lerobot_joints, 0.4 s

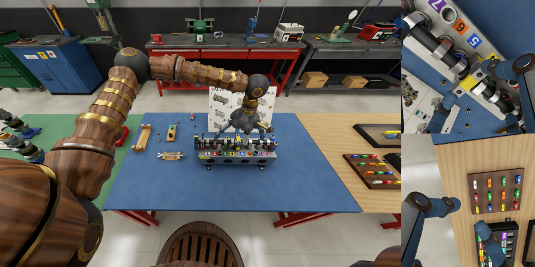R joints 93 107 -95 83 107 -87 31, 501 -795 259, 0 0 -100, 74 -67 0, 39, tips 0 -29 179, 145 0 158, 0 29 178, -140 0 163. L joints 14 101 -96 104 99 -81 98, 575 -104 173, 1 0 -100, -99 -16 -1, 58, tips 0 39 179, 116 0 177, 0 -39 179, -117 0 177. Torso joints 274. Base. Head 10 48. Camera 114 9 696, 65 12 -75, 18 -98 0
{"right_j1.pos": 93.2, "right_j2.pos": 106.6, "right_j3.pos": -95.1, "right_j4.pos": 83.2, "right_j5.pos": 106.9, "right_j6.pos": -86.8, "right_j7.pos": 30.8, "right_grip.pos": 20, "right_thumb_x.pos": 0.0, "right_thumb_y.pos": -29.2, "right_thumb_z.pos": 178.9, "right_index_x.pos": 145.3, "right_index_y.pos": 0.0, "right_index_z.pos": 157.8, "right_middle_x.pos": 0.1, "right_middle_y.pos": 29.4, "right_middle_z.pos": 178.4, "right_ring_x.pos": -139.9, "right_ring_y.pos": 0.0, "right_ring_z.pos": 162.9, "left_j1.pos": 14.1, "left_j2.pos": 101.3, "left_j3.pos": -96.3, "left_j4.pos": 104.1, "left_j5.pos": 98.8, "left_j6.pos": -80.9, "left_j7.pos": 98.0, "left_grip.pos": 30, "left_thumb_x.pos": 0.0, "left_thumb_y.pos": 39.3, "left_thumb_z.pos": 178.7, "left_index_x.pos": 116.3, "left_index_y.pos": 0.0, "left_index_z.pos": 176.9, "left_middle_x.pos": 0.0, "left_middle_y.pos": -38.7, "left_middle_z.pos": 178.7, "left_ring_x.pos": -116.6, "left_ring_y.pos": -0.5, "left_ring_z.pos": 176.8, "t1.pos": 273.8, "forward.pos": 0.0, "left.pos": 0.0, "turn_left.pos": 0.0, "pan.pos": 10.1, "tilt.pos": 48.2}

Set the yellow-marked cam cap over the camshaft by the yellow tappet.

{"right_j1.pos": 93.2, "right_j2.pos": 106.4, "right_j3.pos": -95.2, "right_j4.pos": 83.2, "right_j5.pos": 106.8, "right_j6.pos": -86.7, "right_j7.pos": 30.8, "right_grip.pos": 20, "right_thumb_x.pos": 0.0, "right_thumb_y.pos": -29.1, "right_thumb_z.pos": 178.9, "right_index_x.pos": 145.1, "right_index_y.pos": 0.0, "right_index_z.pos": 158.0, "right_middle_x.pos": 0.1, "right_middle_y.pos": 28.9, "right_middle_z.pos": 178.3, "right_ring_x.pos": -145.5, "right_ring_y.pos": 0.0, "right_ring_z.pos": 157.2, "left_j1.pos": 13.7, "left_j2.pos": 101.5, "left_j3.pos": -96.1, "left_j4.pos": 103.7, "left_j5.pos": 99.0, "left_j6.pos": -81.2, "left_j7.pos": 98.0, "left_grip.pos": 22, "left_thumb_x.pos": 0.0, "left_thumb_y.pos": 25.5, "left_thumb_z.pos": 173.1, "left_index_x.pos": 116.0, "left_index_y.pos": 0.0, "left_index_z.pos": 177.1, "left_middle_x.pos": -0.5, "left_middle_y.pos": -18.8, "left_middle_z.pos": 169.7, "left_ring_x.pos": -115.4, "left_ring_y.pos": -0.5, "left_ring_z.pos": 177.3, "t1.pos": 274.5, "forward.pos": -0.2, "left.pos": 0.0, "turn_left.pos": 0.0, "pan.pos": 10.1, "tilt.pos": 48.2}
